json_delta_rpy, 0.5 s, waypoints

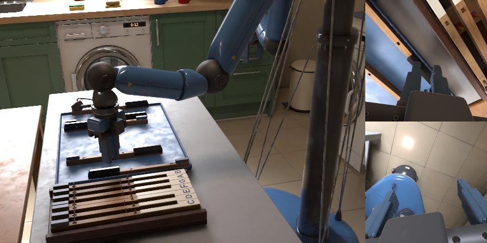R 221 -519 55, 0 0 -100, -48 -88 0, 94. L 437 565 87, 0 0 -100, 30 95 0, 19. Base. Camera -57 1472 658, 27 -86 -42, -96 -29 -2

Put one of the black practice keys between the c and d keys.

{"right": {"position": {"x": 0.1, "y": -0.2, "z": 0.1}}, "left": {"position": {"x": 5.0, "y": -16.0, "z": -8.1}, "rotation": {"roll": -0.1, "pitch": -0.3, "yaw": 30.7}}}
